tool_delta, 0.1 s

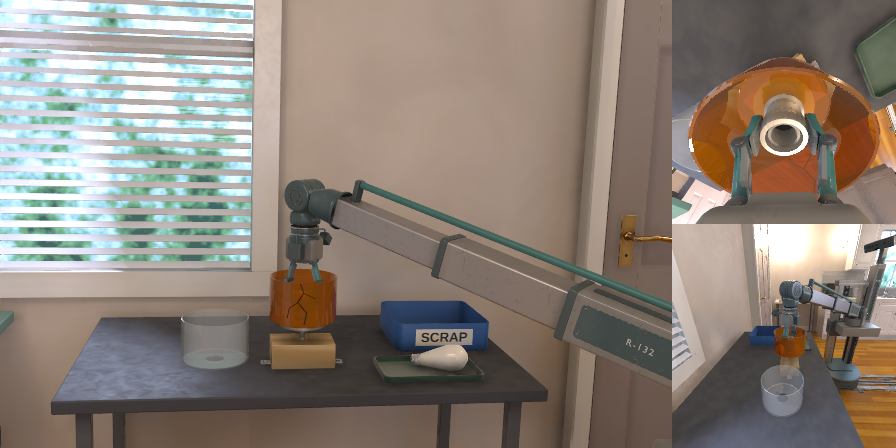R -61 409 1652, 0 100 0, 89 0 -45, 52. Base. Camera 561, 0 15 99, 100 -3 0

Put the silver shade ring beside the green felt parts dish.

R500500496500500426490 B500500500
